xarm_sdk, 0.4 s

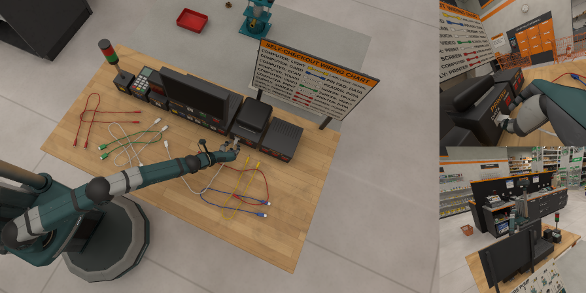R 607 690 912, 0 87 -50, 100 1 2, 13, tips 15 28 124, 15 66 126, 6 44 70. Base. Camera 738 259 2088, -15 31 -94, 91 42 0
arm.set_servo_cartesian([607.3, 689.7, 912.0, 178.3, -59.9, 92.0])
arm.set_gripper_position(112)
arm.move_thumb(14.8, 27.7, 124.4)
arm.move_index(14.7, 66.4, 126.0)
arm.move_middle(6.0, 44.3, 70.3)
base.move(0.0, 0.0, 0.0)

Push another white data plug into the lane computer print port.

arm.set_servo_cartesian([606.6, 673.2, 917.9, 178.4, -59.8, 91.2])
arm.set_gripper_position(109)
arm.move_thumb(15.0, 27.8, 124.4)
arm.move_index(14.8, 66.1, 124.9)
arm.move_middle(6.1, 44.3, 73.4)
